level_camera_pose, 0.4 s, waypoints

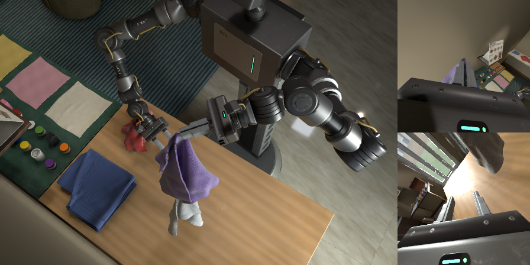R -161 1462 681, 64 35 -68, -74 51 -44, 45. L -55 839 429, -94 25 -21, -22 0 98, 3. Base. Camera 2482, -2 89 46, 100 3 0
R460865420564535432426551456045 L486710357406525479478500598003 B500500500

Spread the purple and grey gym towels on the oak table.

R460866420564535431426551457045 L486710357406525479478500598000 B393494563
